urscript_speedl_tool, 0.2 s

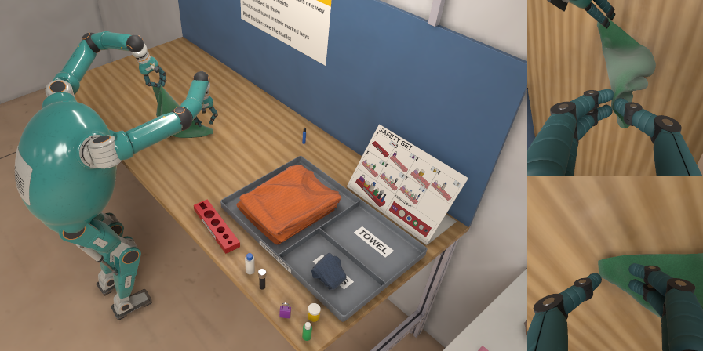R -287 1408 1908, -1 100 1, -99 -1 -15, 35, tips 0 -26 146, 12 26 147, -12 25 147. L -489 1233 1963, 27 95 14, -70 30 -65, 0, tips 0 7 142, 12 -10 146, -12 -11 146. Base. Camera 1488, -1 68 74, 100 1 0

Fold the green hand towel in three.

speedl(in_tool([-0.002, 0.006, 0.041, 0.00, 0.00, -0.09]), a=5) # right
rq_move(183) # right
set_thumb([0.000, 0.000, 0.000]) # right
set_index([0.000, 0.000, 0.000]) # right
set_middle([0.000, 0.000, 0.000]) # right
speedl(in_tool([0.000, 0.000, 0.000, 0.00, 0.00, 0.00]), a=5) # left
rq_move(255) # left
set_thumb([0.000, 0.000, 0.000]) # left
set_index([0.000, 0.000, 0.000]) # left
set_middle([0.000, 0.000, 0.000]) # left
set_base([0.000, 0.000, 0.00])
